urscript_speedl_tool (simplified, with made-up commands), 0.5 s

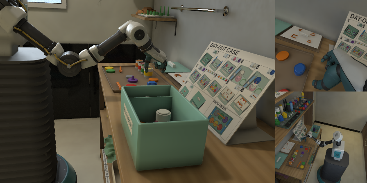R 95 287 1100, -4 94 34, 99 1 11, 41, tips 15 8 124, 15 85 125, 6 43 74, -10 41 66, -21 39 60. Base. Camera 1186, 2 34 94, 100 -4 0

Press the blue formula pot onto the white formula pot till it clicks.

speedl(in_tool([0.105, 0.014, 0.105, 0.08, 0.00, -0.24]), a=5)
rq_move(143)
set_thumb([0.000, 0.000, 0.000])
set_index([0.000, 0.000, 0.000])
set_middle([0.000, 0.000, 0.000])
set_ring([0.000, 0.000, 0.000])
set_little([0.000, 0.000, 0.000])
set_base([0.000, 0.000, 0.000])
